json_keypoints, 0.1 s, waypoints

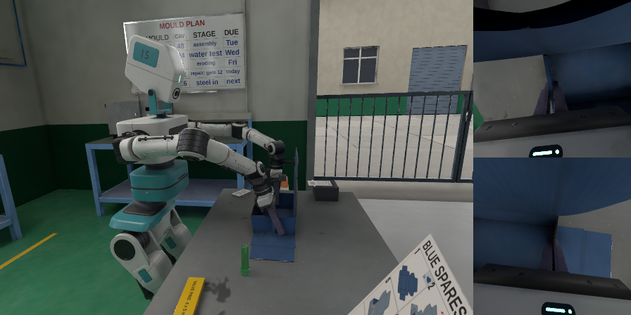R 583 -137 19, 37 -1 -93, -3 -100 0, 2. L 555 101 38, 0 1 -100, 0 -100 -1, 9. Base. Camera 610 -1092 544, -19 95 -23, 98 19 -4
{"right": {"points": [538.1, -135.2, 130.7, 583.2, -125.5, 19.4, 582.5, -147.7, 19.4]}, "left": {"points": [554.6, 100.0, 158.3, 554.8, 86.7, 38.2, 554.7, 115.2, 38.4]}, "base": [0.0, 0.0, 0.000]}

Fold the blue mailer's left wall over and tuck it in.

{"right": {"points": [540.3, -135.6, 122.3, 579.8, -126.0, 9.0, 579.4, -146.0, 8.9]}, "left": {"points": [555.3, 99.9, 135.0, 554.9, 87.9, 14.9, 554.9, 113.6, 15.1]}, "base": [-0.3, 0.0, 0.000]}
